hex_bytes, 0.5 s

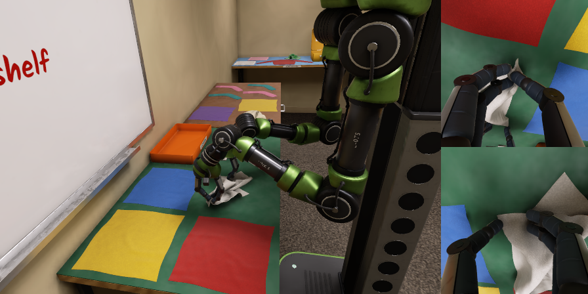R -22 593 917, -12 99 3, 96 12 -24, 34, tips 0 -26 145, 12 25 147, -12 25 147. L -68 565 730, 0 100 0, -100 0 9, 0, tips 0 4 145, 12 -14 145, -12 -8 147. Base. Camera 614, -3 46 89, 100 6 0

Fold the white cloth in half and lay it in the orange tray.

7FE75D827800800800BB08008008008008008008008027FD800800800800800800FF1800800800800800800800800800800800800
